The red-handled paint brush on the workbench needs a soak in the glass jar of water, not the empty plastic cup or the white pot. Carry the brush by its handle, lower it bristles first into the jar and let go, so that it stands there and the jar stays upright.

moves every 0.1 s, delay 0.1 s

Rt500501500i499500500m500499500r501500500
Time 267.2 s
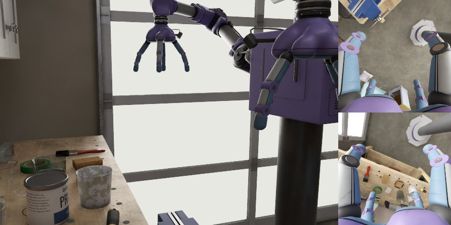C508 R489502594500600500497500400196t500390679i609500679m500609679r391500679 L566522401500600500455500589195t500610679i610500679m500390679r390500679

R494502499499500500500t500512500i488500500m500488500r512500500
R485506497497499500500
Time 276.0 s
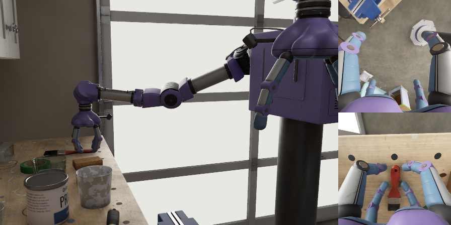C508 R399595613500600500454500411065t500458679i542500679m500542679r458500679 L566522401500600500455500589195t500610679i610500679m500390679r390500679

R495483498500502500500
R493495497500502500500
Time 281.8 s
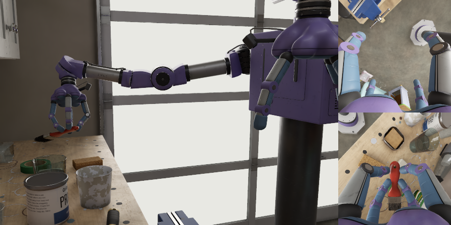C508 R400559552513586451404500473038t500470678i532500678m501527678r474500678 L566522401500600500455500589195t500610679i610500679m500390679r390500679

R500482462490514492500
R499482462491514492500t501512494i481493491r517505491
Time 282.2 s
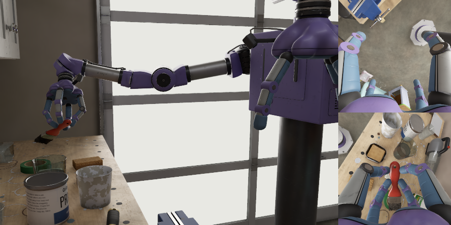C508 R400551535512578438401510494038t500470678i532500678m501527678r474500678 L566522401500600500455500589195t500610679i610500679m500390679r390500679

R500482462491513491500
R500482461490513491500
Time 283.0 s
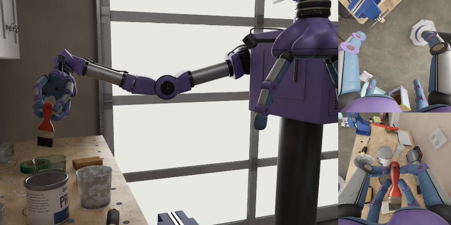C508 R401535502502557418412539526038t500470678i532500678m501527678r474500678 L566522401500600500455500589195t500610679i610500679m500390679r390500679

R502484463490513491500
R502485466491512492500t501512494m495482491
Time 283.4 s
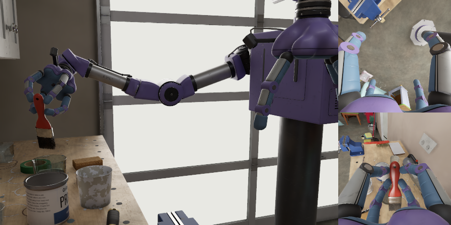C508 R402528486493547412424554535038t500470678i532500678m501527678r474500678 L566522401500600500455500589195t500610679i610500679m500390679r390500679

R502494478493508495500
R501496485495506496500
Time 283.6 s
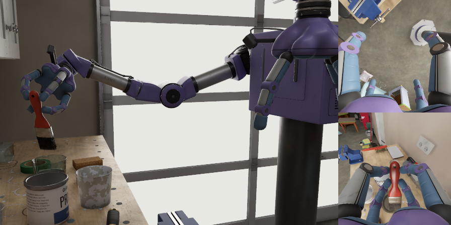C508 R402526481490543410429560537038t500470678i532500678m501527678r474500678 L566522401500600500455500589195t500610679i610500679m500390679r390500679

R501498490497504497500
R500498495498502499500
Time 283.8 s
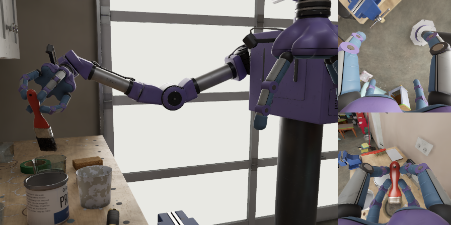C508 R402525478488541409432563538038t500470678i532500678m501527678r474500678 L566522401500600500455500589195t500610679i610500679m500390679r390500679

R501499498t501512494i480492490m494482491r516506491
hold
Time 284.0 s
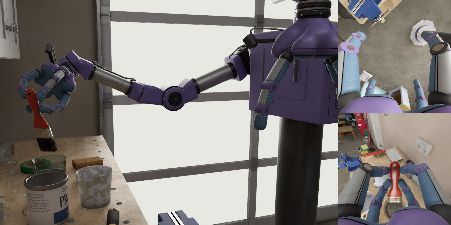C508 R403525477487540409433564538038t500470678i532500678m501527678r474500678 L566522401500600500455500589195t500610679i610500679m500390679r390500679

hold
hold
R500509501
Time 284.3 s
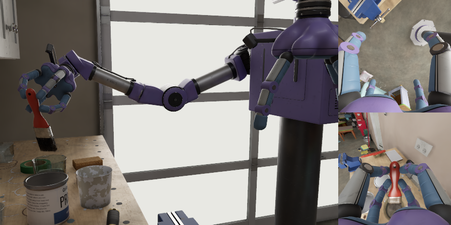C508 R403525477487539409433564538038t500470678i532500678m501527678r474500677 L566522401500600500455500589195t500610679i610500679m500390679r390500679

R501519503500500499500
R501531504
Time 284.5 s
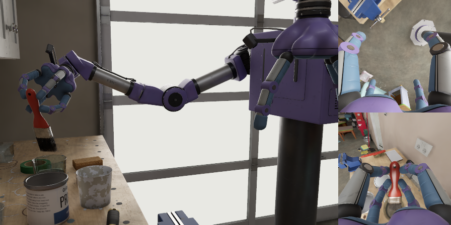C508 R403526477487539409433564537038t500470678i532500678m501527678r474500677 L566522401500600500455500589195t500610679i610500679m500390679r390500679

R501537503
R501540502
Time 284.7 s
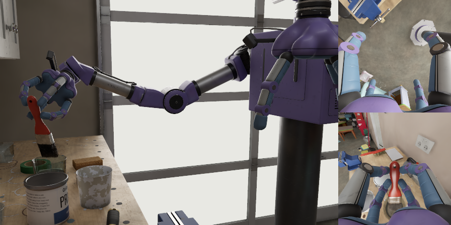C508 R403532478487540409434565538038t500470678i532500678m501527678r474500677 L566522401500600500455500589195t500610679i610500679m500390679r390500679

R501540502
R500541502t501512495r516506492
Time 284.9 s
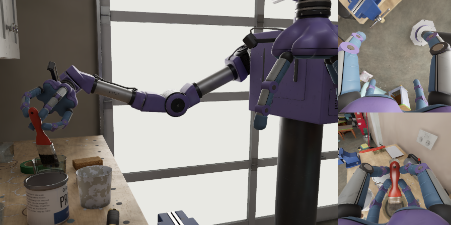C508 R403540478487540409434565537038t500470678i532500678m501527678r474500677 L566522401500600500455500589195t500610679i610500679m500390679r390500679

R500539502t501512495
R500532501t501512494
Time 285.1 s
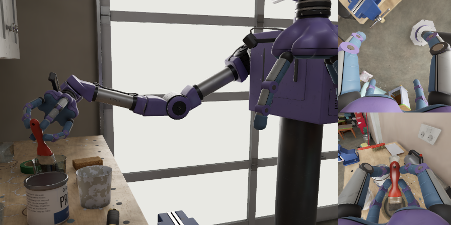C508 R403547479487539409434565537038t500470678i532500678m501527678r474500677 L566522401500600500455500589195t500610679i610500679m500390679r390500679

R500522500501501500500t501513494m493482491
R500514500t501513494
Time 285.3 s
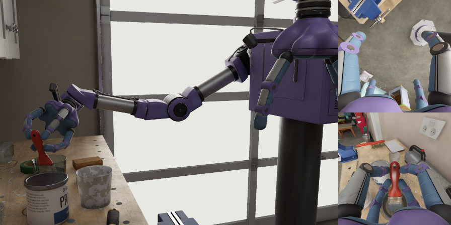C508 R403556479487539409434565537038t500469678i532500678m501527678r474500678 L566522401500600500455500589195t500610679i610500679m500390679r390500679

R501510500t501513494
R500505500t501513494
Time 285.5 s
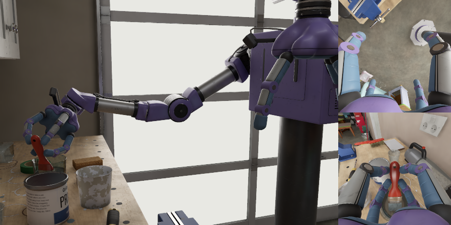C508 R403559479487540409434564538038t500469678i532500678m501527678r474500678 L566522401500600500455500589195t500610679i610500679m500390679r390500679

Rt501513494
Rt501513494m493483492
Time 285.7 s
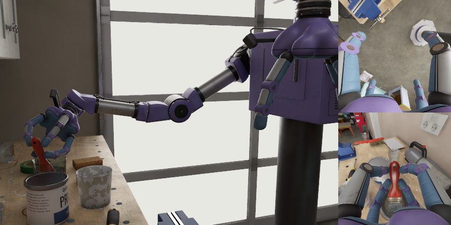C508 R403560479487540409434564538038t500469678i532499678m501526677r474499677 L566522401500600500455500589195t500610679i610500679m500390679r390500679

Rt501513494
Rt501510495i485496493m496487494r512504494
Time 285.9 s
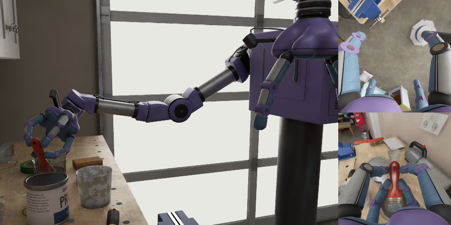C508 R403560479487540410434564539038t500469678i532499678m501526677r474499677 L566522401500600500455500589195t500610679i610500679m500390679r390500679

Rt500504498i495498498m498496498r504502498
R500500500t500499500i501500500m500501500r499500500
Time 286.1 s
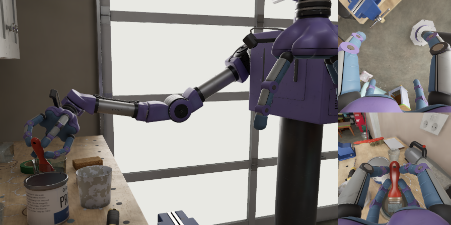C508 R403560479486541410434564539038t500469678i532499678m501526677r474499677 L566522401500600500455500589195t500610679i610500679m500390679r390500679

Rt500497500i503500500m500503500r497501500
Rt500499500i500500499m499501500r499501500
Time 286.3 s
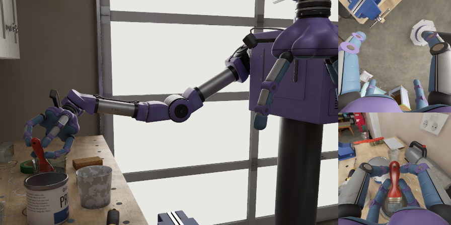C508 R403560479487541410434564539040t500468678i533499678m502527678r473499678 L566522401500600500455500589195t500610679i610500679m500390679r390500679

R501498502t500498500i501499500m499502500r498501500
R501496505t500495500i506500500m499509500r491501500
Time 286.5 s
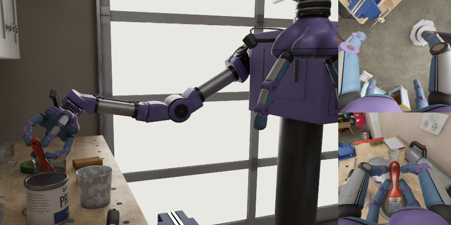C508 R403560479487540410434564539043t500466678i534500678m502529678r472499678 L566522401500600500455500589195t500610679i610500679m500390679r390500679

R502492510t500490500i511500500m499516500r483501500
R502487515t500496500i506500500m499509501r489501501
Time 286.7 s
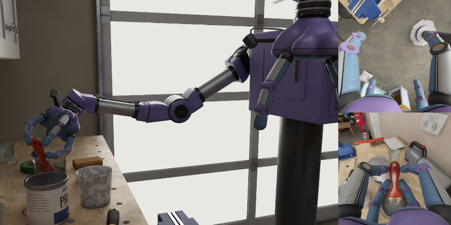C508 R403560480487540409434564539047t500464679i535499678m501531678r470499678 L566522401500600500455500589195t500610679i610500679m500390679r390500679

R504482522t500487500i514500501m499516501r484500501
R505477527t500493500i506500501m500507501r493500501
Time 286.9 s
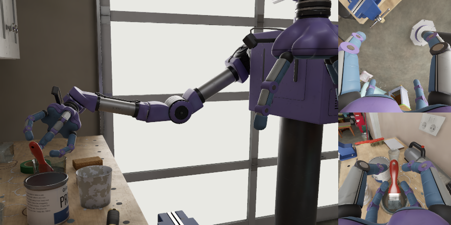C508 R404557483486540410434564539063t500458679i542499678m501541678r459500678 L566522401500600500455500589195t500610679i610500679m500390679r390500679

R505475530t500483500i516501500m500517500r483500500
R505476529t500495500i505501500m500506500r494500500
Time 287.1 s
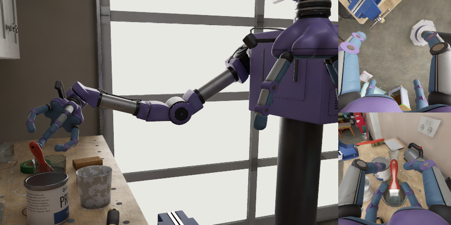C508 R405552489486540410434564539077t500452679i548499679m500548679r452500679 L566522401500600500455500589195t500610679i610500679m500390679r390500679

R504479525t500486500i515500500m500515500r485500500
R503482520t500484500i517500500m500518500r483500500
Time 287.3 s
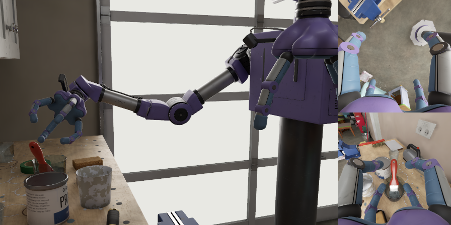C508 R406547495486540410434564539091t500444679i555500679m500555679r445500679 L566522401500600500455500589195t500610679i610500679m500390679r390500679

R503488514i516500500m500516500
R502494509
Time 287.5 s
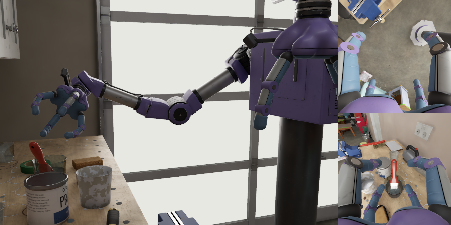C508 R406543499486540410434564539108t500436679i563500679m500563679r437500679 L566522401500600500455500589195t500610679i610500679m500390679r390500679

hold
R500499501t500499500
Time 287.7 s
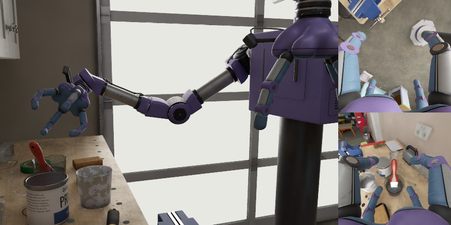C508 R407542501486540410434564539123t500429679i571500679m500571679r429500679 L566522401500600500455500589195t500610679i610500679m500390679r390500679

hold
hold
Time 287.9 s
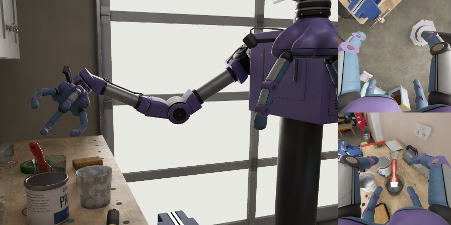C508 R407541502487540409434564538124t500428679i572500679m500572679r428500679 L566522401500600500455500589195t500610679i610500679m500390679r390500679

hold
hold
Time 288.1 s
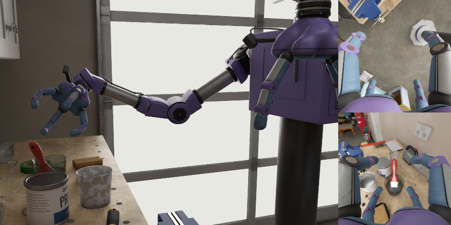C508 R407541502487540409434564538125t500428679i572500679m500572679r428500679 L566522401500600500455500589195t500610679i610500679m500390679r390500679

hold
hold
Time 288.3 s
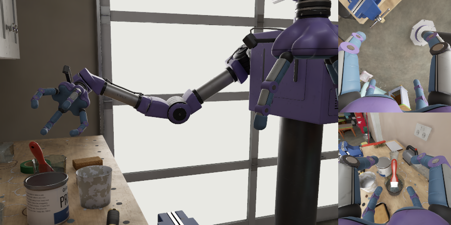C508 R407541502487540409434564538125t500428679i572500679m500572679r428500679 L566522401500600500455500589195t500610679i610500679m500390679r390500679

hold
hold
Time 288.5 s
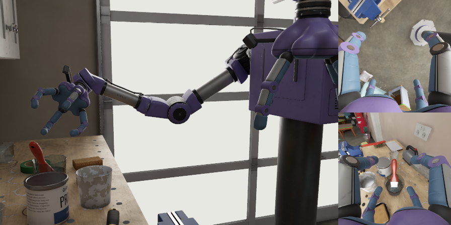C508 R407541502487540409434564538125t500428679i572500679m500572679r428500679 L566522401500600500455500589195t500610679i610500679m500390679r390500679

hold
hold
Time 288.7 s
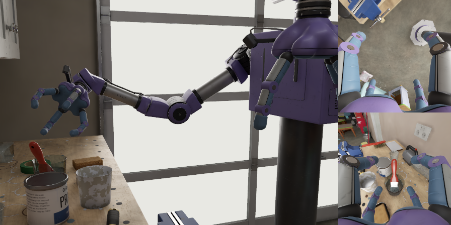C508 R407541502487540409434564538125t500428679i572500679m500572679r428500679 L566522401500600500455500589195t500610679i610500679m500390679r390500679

hold
hold
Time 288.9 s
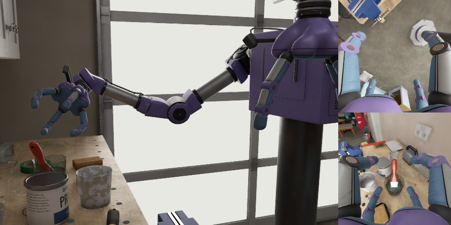C508 R407541502487540409434564538125t500428679i572500679m500572679r428500679 L566522401500600500455500589195t500610679i610500679m500390679r390500679

hold
hold
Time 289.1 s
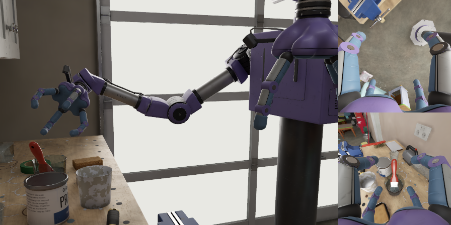C508 R407541502487540409434564538125t500428679i572500679m500572679r428500679 L566522401500600500455500589195t500610679i610500679m500390679r390500679

hold
hold
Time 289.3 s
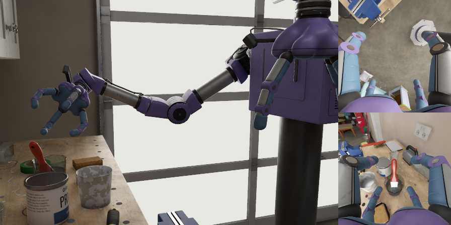C508 R407541502487540409434564538125t500428679i572500679m500572679r428500679 L566522401500600500455500589195t500610679i610500679m500390679r390500679

done
